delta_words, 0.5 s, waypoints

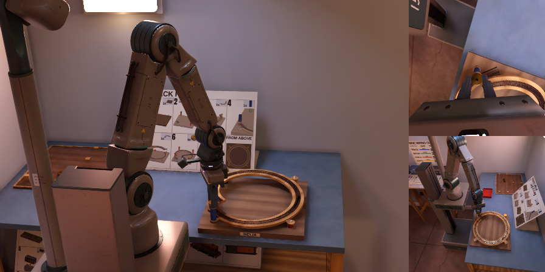R -20 943 1496, -1 100 0, -24 0 97, 23. Base. Camera 1039, -2 44 90, 100 5 0

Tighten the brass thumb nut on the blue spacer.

R left 1 cw 64 close 5 B500500500
